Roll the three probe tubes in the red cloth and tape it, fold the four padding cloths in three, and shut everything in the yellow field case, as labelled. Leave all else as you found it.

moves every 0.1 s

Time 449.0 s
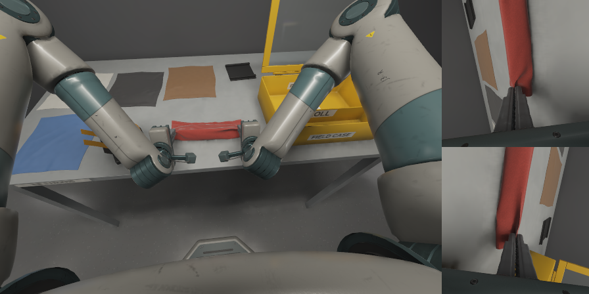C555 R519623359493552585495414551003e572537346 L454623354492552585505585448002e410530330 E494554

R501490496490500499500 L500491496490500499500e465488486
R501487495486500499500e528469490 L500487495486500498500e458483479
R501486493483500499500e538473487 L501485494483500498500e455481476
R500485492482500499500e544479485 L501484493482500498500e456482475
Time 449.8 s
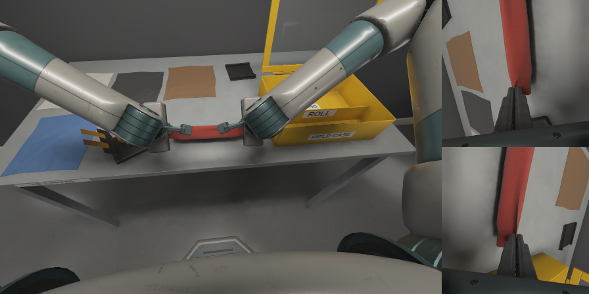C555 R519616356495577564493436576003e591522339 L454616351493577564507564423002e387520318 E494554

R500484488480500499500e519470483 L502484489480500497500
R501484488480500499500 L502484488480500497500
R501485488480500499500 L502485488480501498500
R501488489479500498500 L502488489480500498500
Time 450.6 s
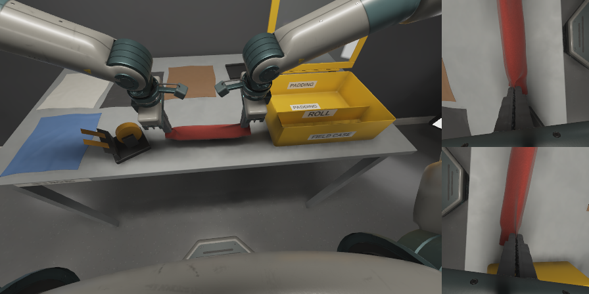C555 R520610350499597523492477597002e598511332 L455610345498597523509523403002e382509310 E494554

R499506503480500499500 L500506502480500498500
R499509506480500498500 L500508506480500498500
R499510508480500498500 L499510507480500498500
R499510508481500498500e489518511 L500510508481500497500
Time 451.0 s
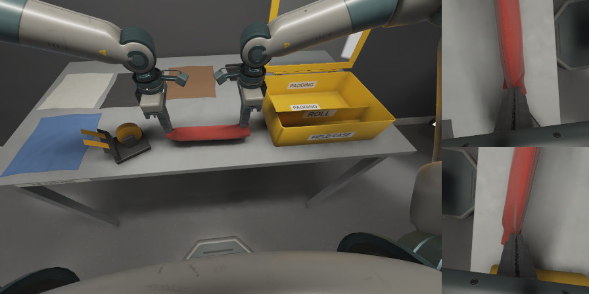C555 R519613352500600504491496600002e597515334 L455613346499600504509504401002e383513313 E494554

R499509508482500499500 L500509507482500497500
R499509508483500499500 L500509508482500498500
R499509508483500499500 L499509508483500498500
R499509508484500498500 L499509508484500499500
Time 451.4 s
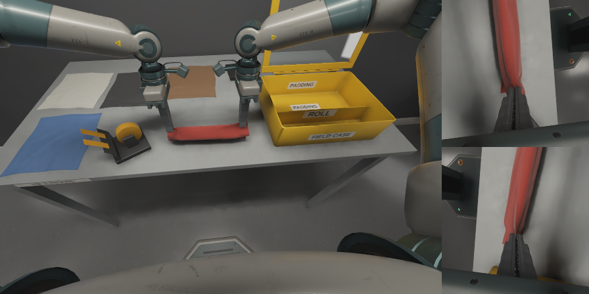C555 R519616355501598482492518598002e594521337 L455616350502598482509482402002e386520317 E494554

R499508507485500498500 L499509507486500499500
R500506505489500499500 L499507505489500499500
R500504503492500499500 L499504503492500499500
L500501501
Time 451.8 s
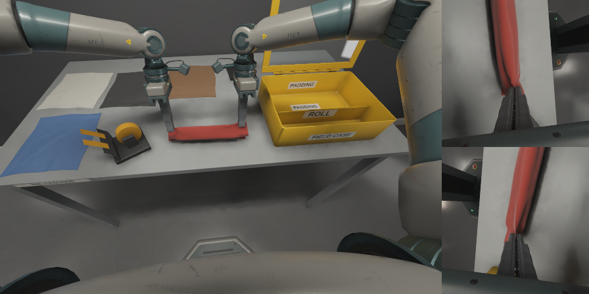C555 R519618357503595470492530595002e590527340 L455618351503595470509470405002e389526321 E494554

L500500500e506503504
hold
hold
hold
hold
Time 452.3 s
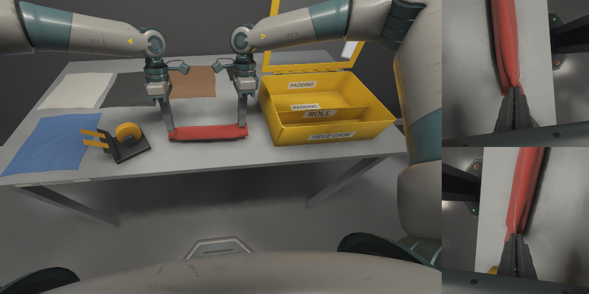C555 R519618357503595469492531595002e589528340 L455618352503595469509469405002e390526321 E494554

R500500500499500500500 L500500500499500500500
R500501501497500500500 L500501500497500500500
R500503503495500499500 L499503502495500500500
R500505505492500499500 L499505504492500500500
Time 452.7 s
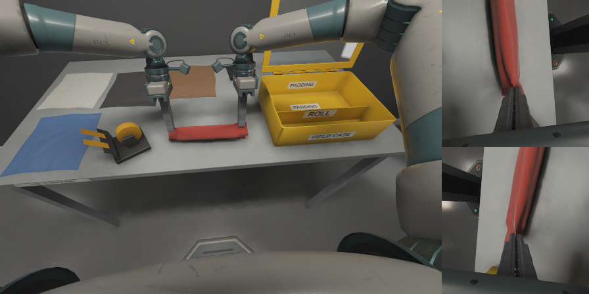C555 R519619358503594466492534594002e588529341 L454619352503594466509466406002e391527322 E494554

R500507506490500499500 L499506506490500499500
R499508507488500499500 L499508508488500499500
R499509508487500499500 L499509508487500499500
R499509508487500499500 L499509508487500499500
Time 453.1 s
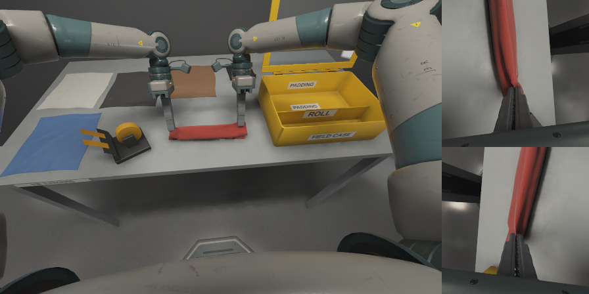C555 R518622361504589455493546589002e583535343 L454622355504589455508454411002e395533325 E494554

R499509508487500498500 L499509508487500499500
R500508509487500498500 L500508508487500499500
R500509509487500498500 L499508509487501499500
R499509509488500499500 L499509509488501499500
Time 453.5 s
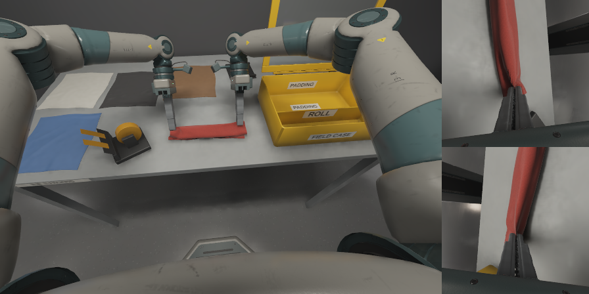C555 R518625364505582442494558581002e575542346 L454625358505582442508442419002e403541330 E494554

R500510510489500499500 L499510510489500499500
R499510509490499499500 L499510510490500499500
R499509510491499499500 L499510510491500499500
R499508510491500499500 L499509509491500500500
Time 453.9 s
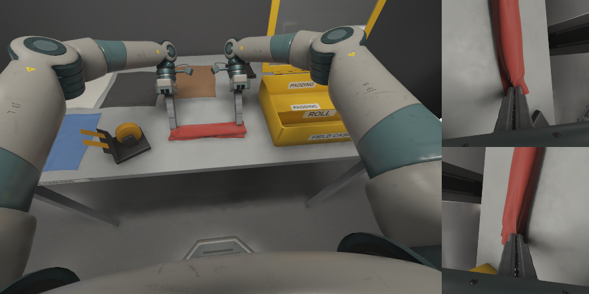C555 R518628367506575434494567574002e566551347 L454628362506575434507433426002e412550333 E494554

R499507510493500499500 L499507510493500500500
R499505509 L499505509
R500503507 L499502507498501500500
R500500505 L499500504499501500500
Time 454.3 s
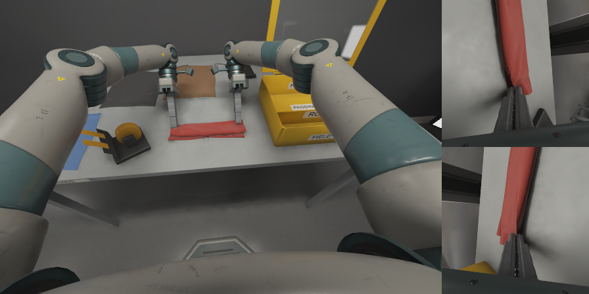C555 R518630370506571430494570571002e557557347 L453630365507571430506430429002e421556334 E494554

hold
L500500500
hold
R500499498499500500500
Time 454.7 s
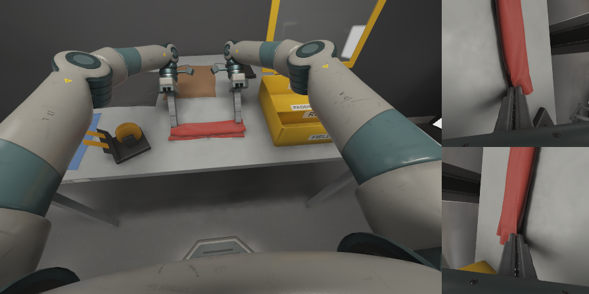C555 R518630371506571430494570571002e555558347 L453630366506571429506429430002e423558335 E494554

hold
R500499498
hold
hold
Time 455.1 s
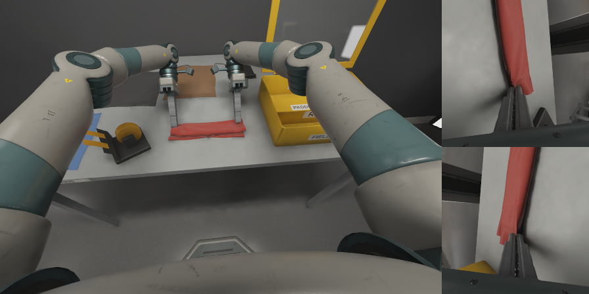C555 R518630371506570429494571570002e554558347 L453630366506571429506429430002e423558335 E494554

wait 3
R501499497
L499499497
hold
hold
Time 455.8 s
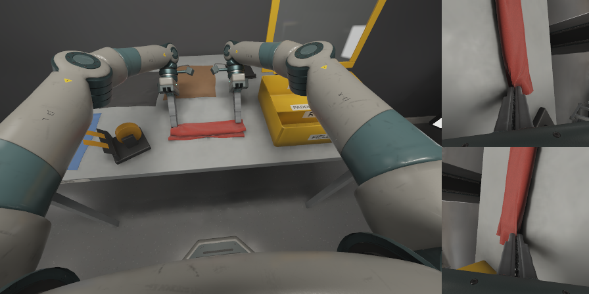C555 R518630371506571429494571570002e554558347 L453630365506571429506429430002e423557335 E494554

L500499497
hold
hold
hold
R501497496500500500510 L500497496500500500510
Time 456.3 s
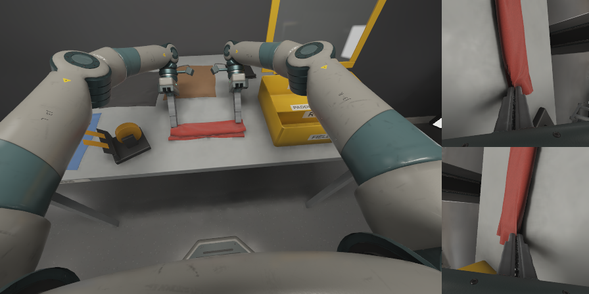C555 R518630371506571429494571570002e554558347 L453630365506571429506429430002e423557335 E494554

R501495494500500500521 L500496495500500500522
R501494493 L501494493
R501497495 L500497495
R500496495
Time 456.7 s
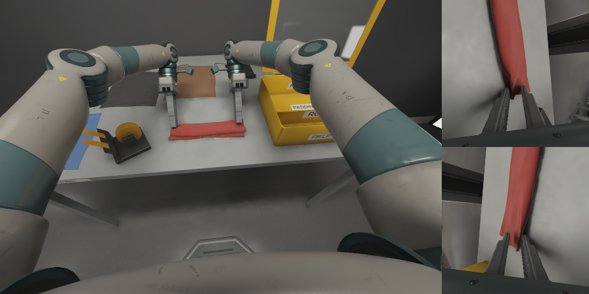C555 R518629370506570429494571570023e556557348 L453629365506570429506429430024e421556335 E494554

R500496496 L501496496
R500494499501500500500 L500494499501500500500
R500493504502500500500 L500492503502500500500
R499488509503500500500 L499488509503500500500
